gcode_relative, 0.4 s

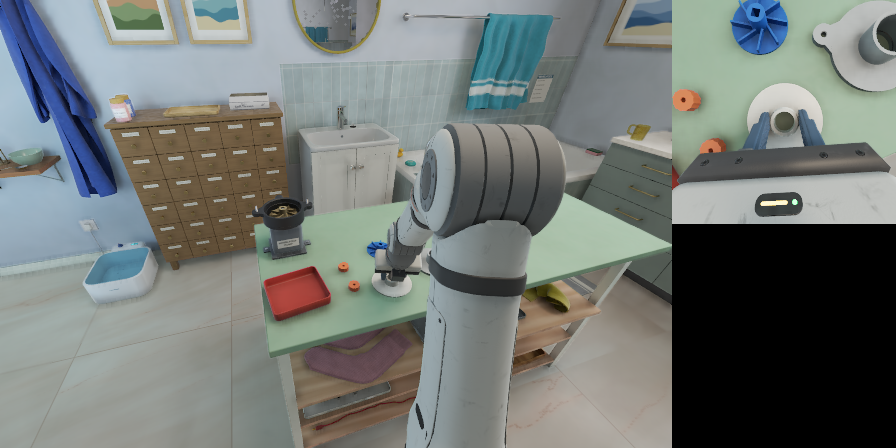R 559 -149 846, 41 -12 -90, -28 -96 0, 39. Camera 11 131 1419, 81 -17 -55, -21 -98 0

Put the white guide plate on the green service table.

G91 G1 X-0.5 Y-0.2 Z-4.6 A0.0 B0.2 C-0.1 S63.4
